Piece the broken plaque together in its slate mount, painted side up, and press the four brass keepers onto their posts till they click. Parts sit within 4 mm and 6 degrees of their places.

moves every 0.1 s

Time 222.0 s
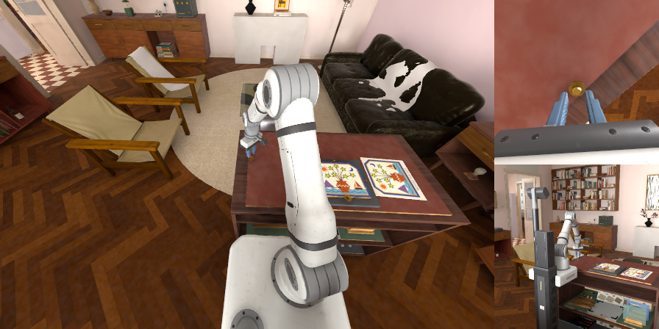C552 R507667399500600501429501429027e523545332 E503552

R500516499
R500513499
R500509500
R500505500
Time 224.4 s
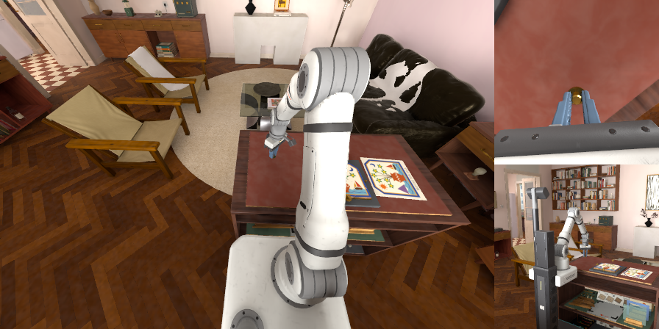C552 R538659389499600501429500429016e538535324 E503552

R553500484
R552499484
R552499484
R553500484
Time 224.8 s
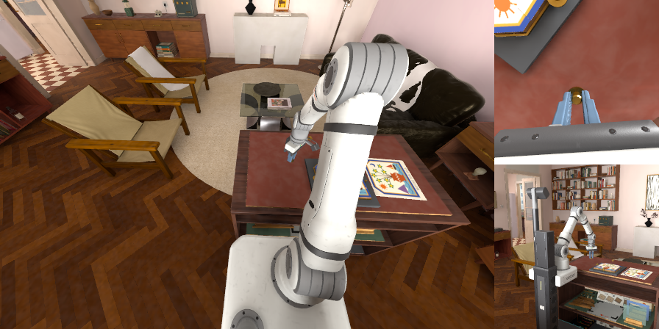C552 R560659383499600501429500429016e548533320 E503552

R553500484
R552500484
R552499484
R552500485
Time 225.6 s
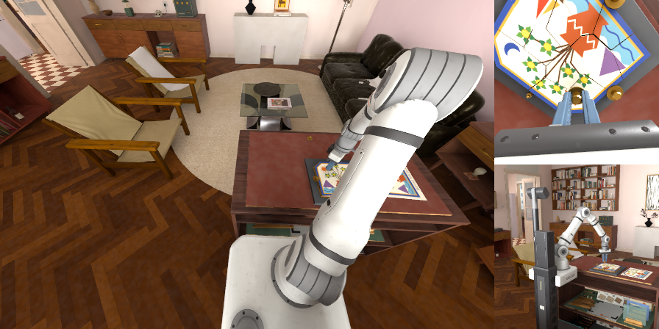C552 R604659369500600501429500429016e570533314 E503552

R552501485
R553502485
R553503484
R552504484
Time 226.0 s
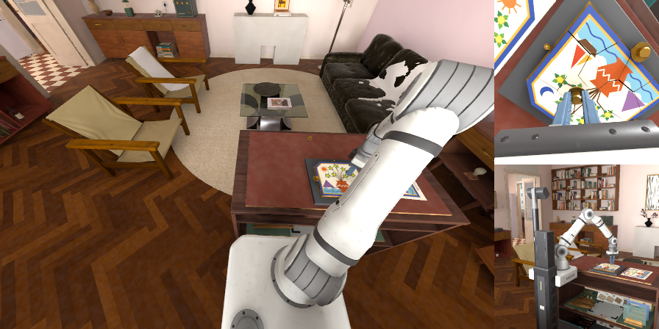C552 R626660362500600501429500429016e581537311 E503552

R550505485
R545505487
R535504490
R523503493
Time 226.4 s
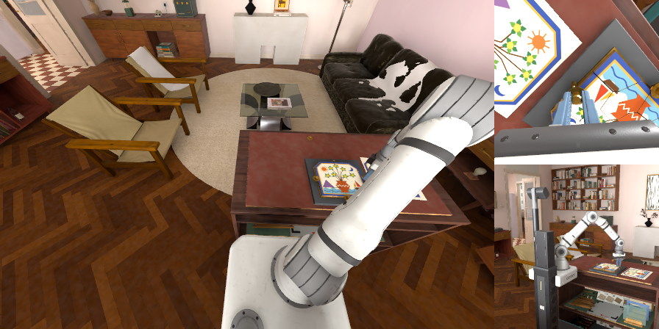C552 R643662357500600500429500429016e591542310 E503552

R511501496
hold
hold
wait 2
R499501500
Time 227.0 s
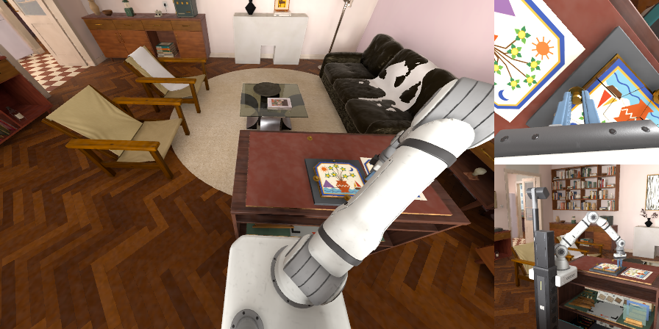C552 R645662357501600500429501429016e593543309 E503552

R499503500
R499504500
R499504500
R500504500
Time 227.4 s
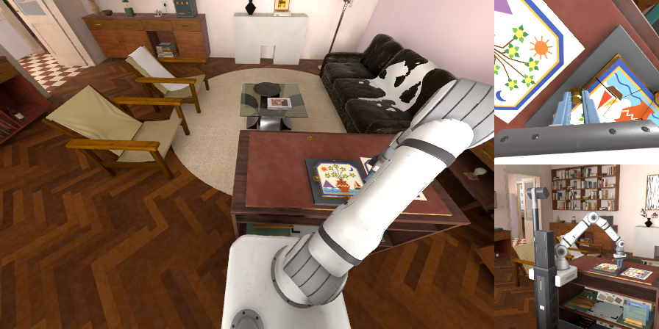C552 R645664357500600500429501429016e593543310 E503552

R500505500
R500505500
R500505500
R500506500
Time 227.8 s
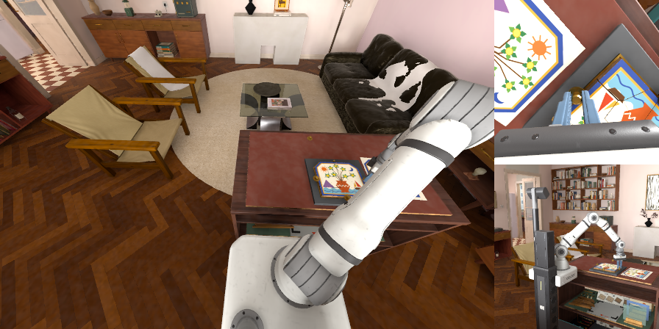C552 R645666357501600500429501429016e594544311 E503552

R500507500
R500509500
R500511500
R500512500
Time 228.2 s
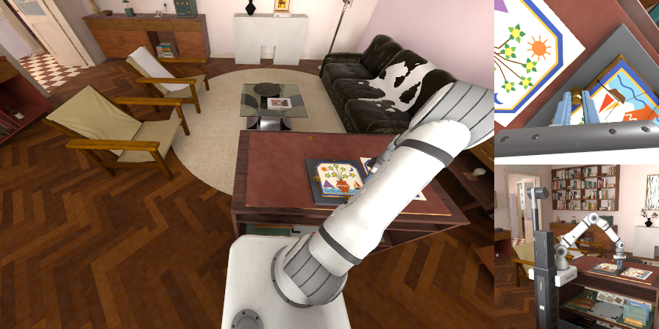C551 R646666357501600501429501429016e595545312 E503552

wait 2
R500508500
R500505500
R500501500
R500498500
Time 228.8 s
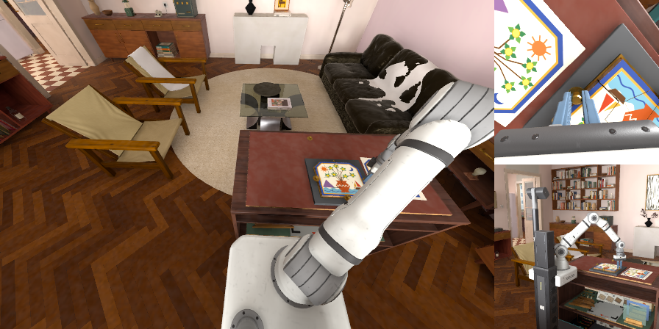C552 R645666357501600501429501429016e594545311 E503552

hold
hold
R500498500500500501510
R500498500500500501508
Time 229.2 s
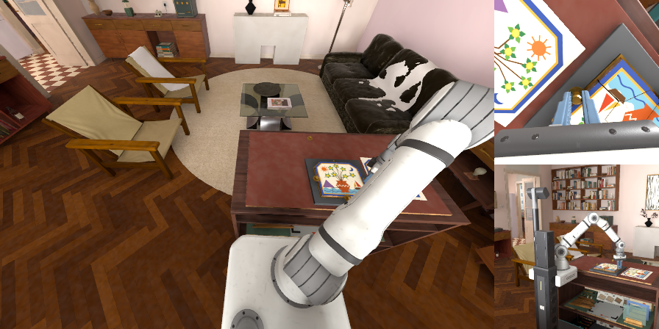C552 R645666357500600501429501429016e594544311 E503552

hold
hold
hold
hold
R500496500
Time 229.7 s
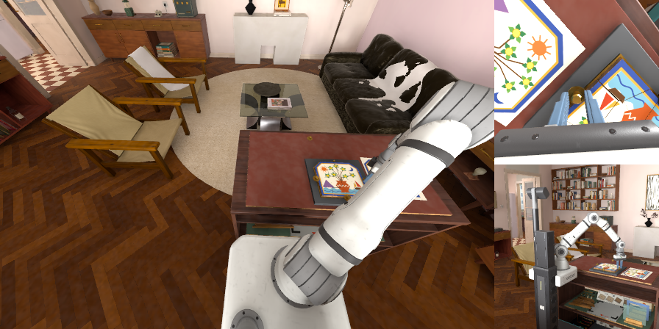C552 R645666357500600501429500429024e594544311 E503552

R500492500
R500486500
R499482501
R496483507
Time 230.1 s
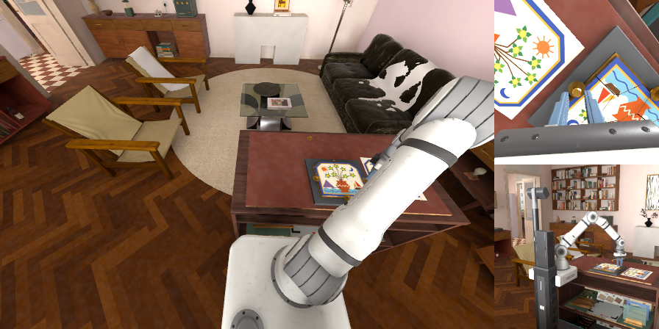C552 R645659357500600501429501429024e592542309 E503552

R492489514500500500503
R485495526
R480498536
R476500542500501499500
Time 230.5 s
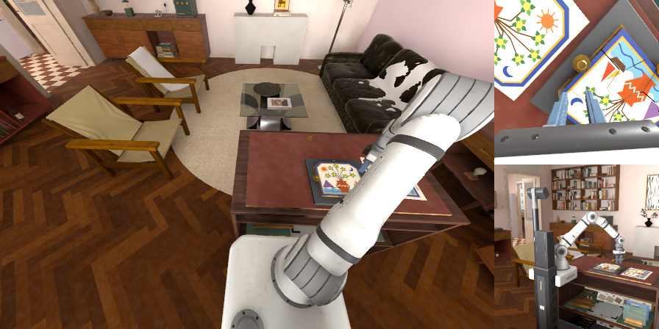C552 R638657369500600501429500429027e589542313 E503552

R475501544
R474500546500501500500
R474500546
R474500546
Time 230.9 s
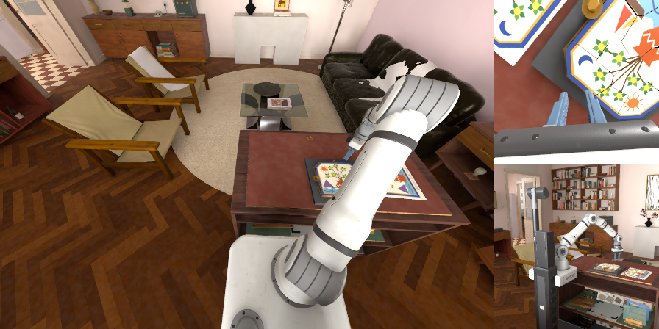C552 R627658388500600500428500430027e584547323 E503552

R474500546500501500500
R474500546
R474501546501501500500
R474502546
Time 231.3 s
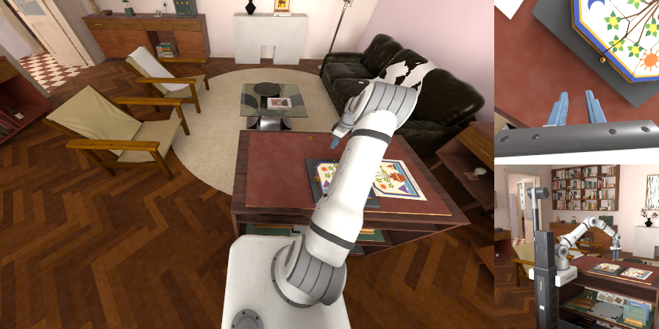C552 R616658408501600500427501431027e579555333 E503552

R474504546
R474507546
R475510545500501500500
R476511543
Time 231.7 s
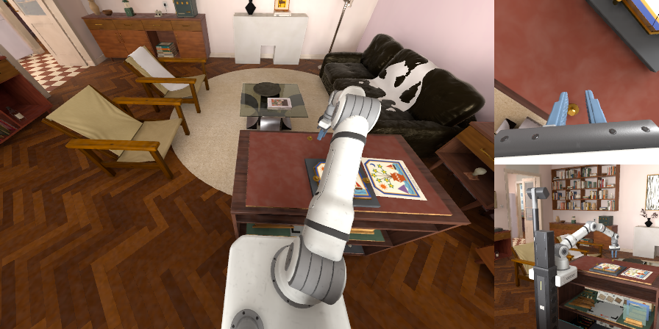C552 R606661427501600500427500432027e574568345 E503552

R478511540501501500500
R483509531
R489506520
R495502509
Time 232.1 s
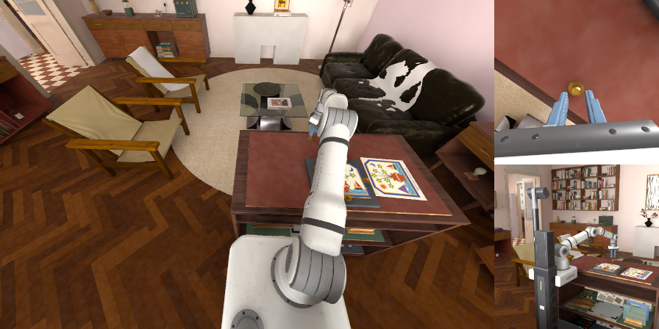C552 R599664438501600501426501432027e571582352 E503552

R498500503
hold
hold
R500504500
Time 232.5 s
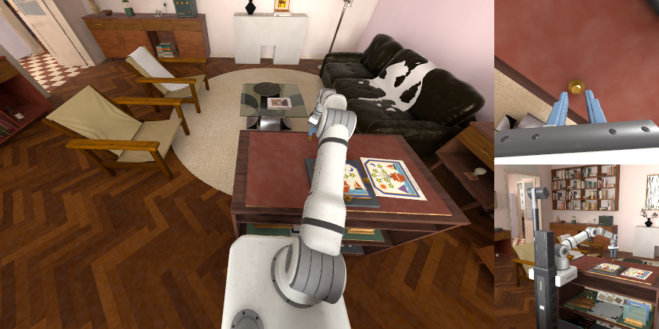C552 R599664439500600501426501432027e570583353 E503552

R501508500
R501513500
R500515500
R500516499
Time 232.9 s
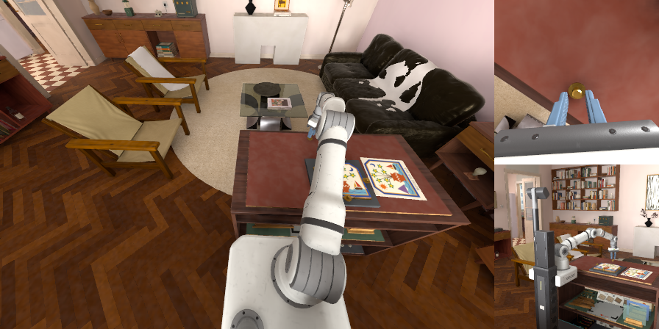C552 R599670439500600501426501432027e571585353 E503552

R500514499
R500509500
R500505500
hold
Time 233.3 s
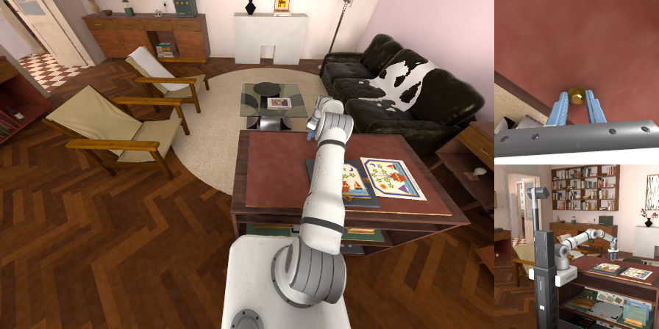C552 R599674439500600501426501432027e571587354 E503552

hold
R500500500500500500473
hold
hold
hold
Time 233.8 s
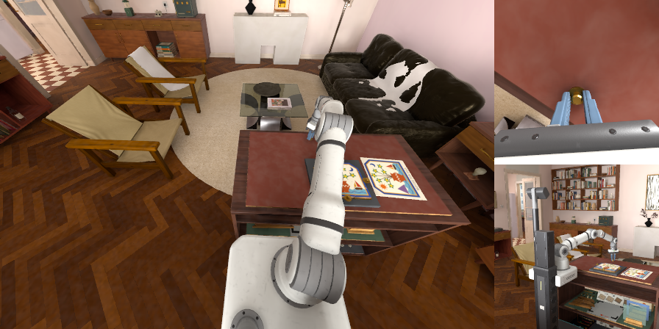C552 R599674439500600501426501432016e571588354 E503552

hold
hold
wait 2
R500495499
R500490499
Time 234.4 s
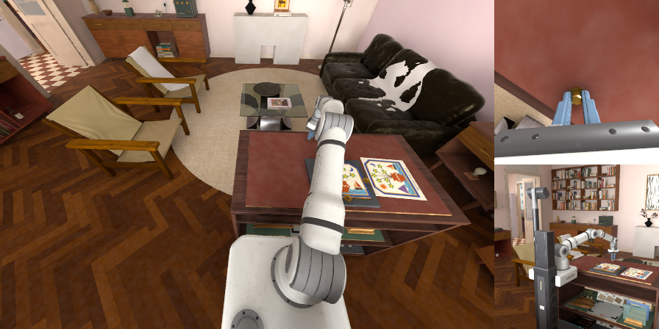C552 R599673439500600501426501432016e571587354 E503552

R500483500
R500478499
R502475494
R505476486
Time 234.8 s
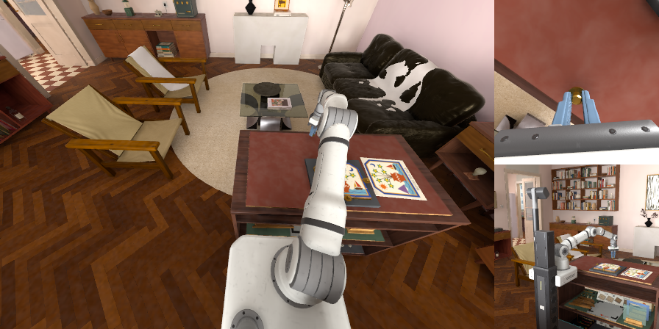C552 R600664437501600501427501432016e571582352 E503552

R509480475
R512486465
R514492458
R515497456
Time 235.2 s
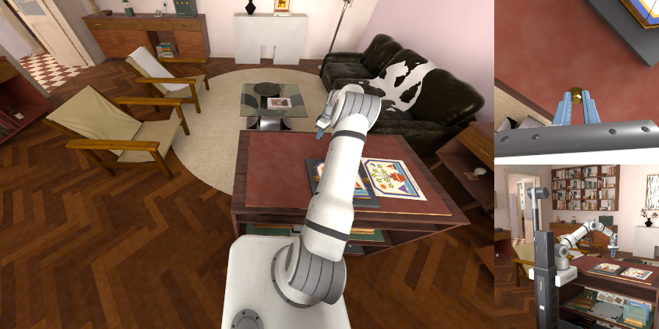C552 R605659422501600502426501432016e572565344 E503552

R516500456
R516502455
R515503455
R515504456
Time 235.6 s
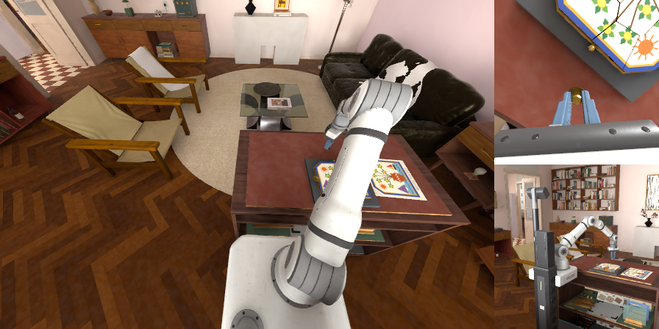C552 R611660404501600501427501432016e575553334 E503552

R515504458
R514504461
R510503470
R506502481
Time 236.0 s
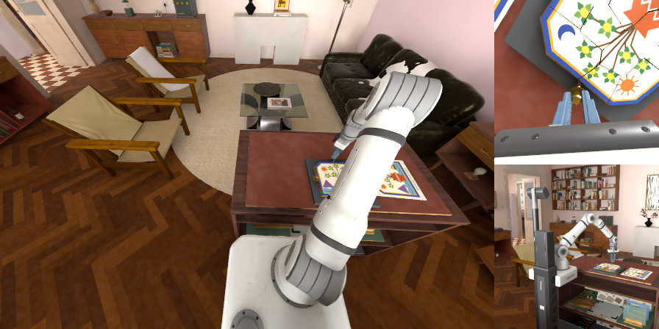C552 R616662389501600501426501432016e578547326 E503552

R503501491
hold
hold
hold
R500502500
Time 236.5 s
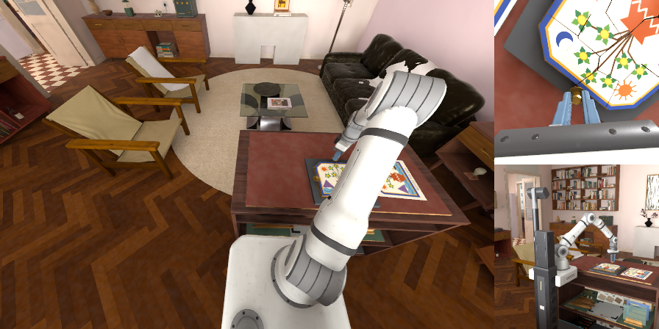C552 R617662388501600501427501432016e579546325 E503552

R500503500
R500504500
R500504500
R500505499
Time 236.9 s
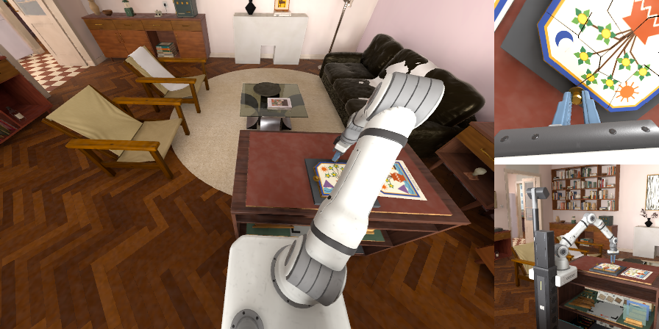C552 R617664388501600501427501432016e579547326 E503552

R500505499
R500505500
R500505500
R500506500
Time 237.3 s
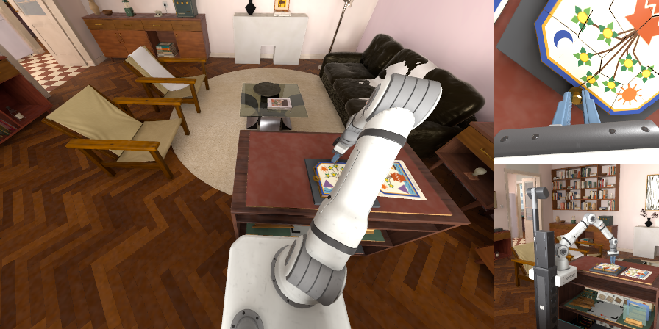C552 R617666388501600501427501432016e579548327 E503552

R500506500
R500509500
R500511500
hold
